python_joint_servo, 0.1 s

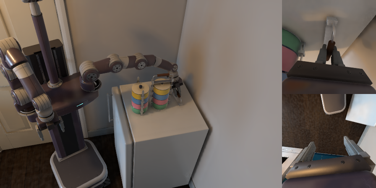R joints -11 -6 18 123 0 45 11, 321 -137 283, 0 0 -100, 0 100 0, 94. L joints 79 82 4 35 26 52 -111, 252 771 50, 38 10 -92, 25 94 21, 20. Torso joints 793. Base. Camera 1173 -200 1303, -59 41 -70, 54 84 4
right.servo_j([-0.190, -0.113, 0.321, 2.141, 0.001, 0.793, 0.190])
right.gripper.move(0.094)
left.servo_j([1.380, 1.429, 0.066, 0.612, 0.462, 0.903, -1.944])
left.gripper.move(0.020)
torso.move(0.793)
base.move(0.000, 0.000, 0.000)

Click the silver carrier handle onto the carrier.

left.servo_j([1.382, 1.393, 0.078, 0.638, 0.463, 0.902, -1.949])
left.gripper.move(0.001)
